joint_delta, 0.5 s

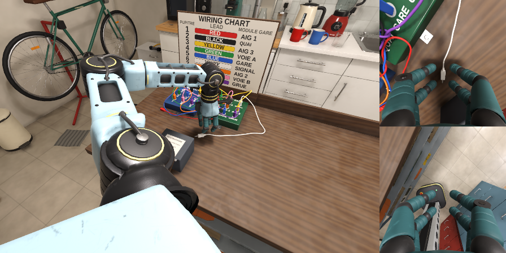R joints 117 72 -101 119 -76 99 -29, 396 -285 195, 0 0 -100, -23 -97 0, 25, tips 19 -20 131, 19 20 131, -19 20 131, -19 -20 131. L joints 72 101 -82 106 -90 79 -95, 351 511 54, 0 0 -100, -18 -98 0, 24, tips 19 20 131, 19 -20 131, -19 -20 131, -19 20 131. Torso joints 679. Base. Head 66 44. Camera 86 76 534, 29 66 -69, 92 -40 0

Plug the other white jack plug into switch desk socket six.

R500500500500500500500499t500500500i500501500m500500500r500500500 L471481471484488445489500i500501500m500500500r500500500 B500500500 E499500
